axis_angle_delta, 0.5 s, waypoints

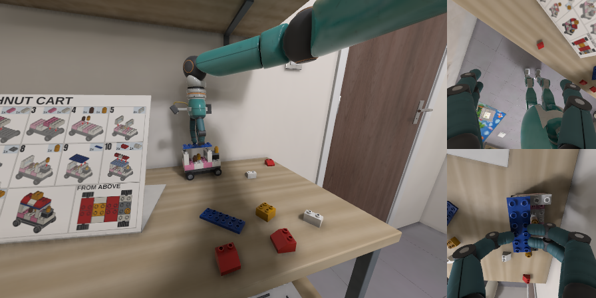R 579 -369 115, -4 2 -100, 90 -43 -4, 19, tips 0 -19 130, 12 16 131, -12 17 131. L 456 220 342, 0 0 -100, 0 -100 0, 126, tips 0 75 145, 12 -74 147, -12 -74 147. Base. Head -46 15. Camera 170 -67 237, 67 -69 -27, -72 -70 0

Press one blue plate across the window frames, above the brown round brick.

right position: 0.4 -0.2 -0.6; rotation: -0.60 -0.68 0.43 0.8; gripper: 0.4; thumb: 0.0 0.8 -0.4; index: 0.0 -0.7 -0.3; middle: 0.0 -0.7 -0.3
left position: 0.0 0.0 0.0
base: 0.0 0.0 0.0
head: 0.1 0.0
